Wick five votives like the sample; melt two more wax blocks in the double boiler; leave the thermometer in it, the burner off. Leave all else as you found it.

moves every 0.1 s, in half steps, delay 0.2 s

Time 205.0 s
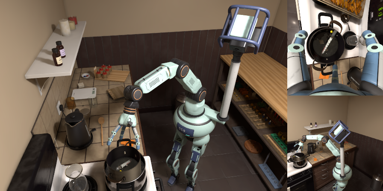C535 R470700431478584450408498538142t500418647i571541646m429541647e547644522

hold
hold
hold
hold
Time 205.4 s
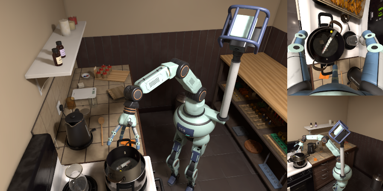C535 R470700431478584450408498538142t500418647i571541646m429541647e547644522

hold
hold
hold
hold
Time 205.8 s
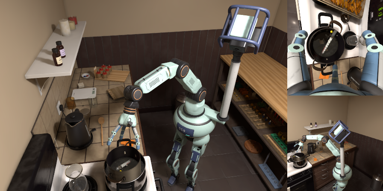C535 R470700431478584450408498538142t500418647i571541646m429541647e547644522

hold
hold
hold
hold
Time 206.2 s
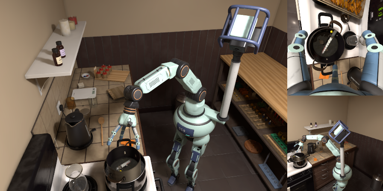C535 R470700431478584450408498538142t500418647i571541646m429541647e547644522

hold
hold
hold
hold
